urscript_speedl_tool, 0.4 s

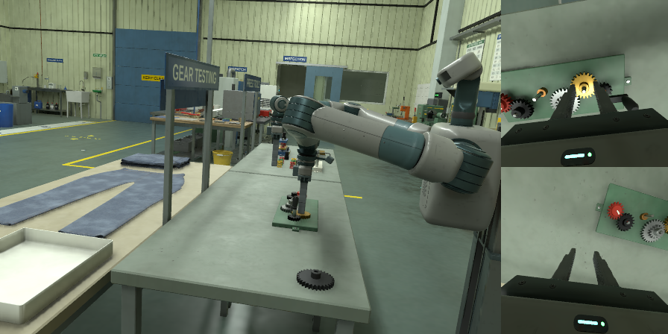R 129 315 1722, 0 100 0, -7 0 -100, 44. L 222 424 1408, 0 100 0, -17 0 -99, 44. Base. Camera 471, 1 20 98, 100 -7 0

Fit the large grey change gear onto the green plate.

speedl(in_tool([0.000, 0.000, 0.000, 0.00, 0.00, 0.00]), a=5) # right
rq_move(167) # right
speedl(in_tool([0.006, 0.050, -0.201, 0.00, 0.00, 0.00]), a=5) # left
rq_move(168) # left
set_base([0.000, 0.000, 0.000])
